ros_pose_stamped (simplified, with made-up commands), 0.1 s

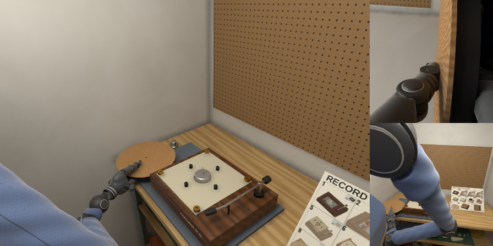R 704 -44 70, 97 22 6, 5 1 -100, 12, tips 0 3 184, 15 37 191, -15 38 192. Base. Camera 121 -862 796, 67 58 -47, 63 -77 -5
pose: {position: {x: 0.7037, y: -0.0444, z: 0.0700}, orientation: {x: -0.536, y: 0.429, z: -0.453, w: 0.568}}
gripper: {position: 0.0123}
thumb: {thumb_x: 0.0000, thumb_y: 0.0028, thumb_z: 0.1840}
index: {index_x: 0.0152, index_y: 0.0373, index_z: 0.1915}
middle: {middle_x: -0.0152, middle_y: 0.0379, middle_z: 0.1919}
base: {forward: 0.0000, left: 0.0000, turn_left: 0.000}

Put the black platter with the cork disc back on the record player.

pose: {position: {x: 0.7023, y: -0.0447, z: 0.0723}, orientation: {x: -0.527, y: 0.423, z: -0.461, w: 0.575}}
gripper: {position: 0.0000}
thumb: {thumb_x: 0.0000, thumb_y: 0.0560, thumb_z: 0.1502}
index: {index_x: 0.0152, index_y: -0.0066, index_z: 0.1830}
middle: {middle_x: -0.0152, middle_y: -0.0080, middle_z: 0.1824}
base: {forward: -0.0001, left: 0.0000, turn_left: 0.000}
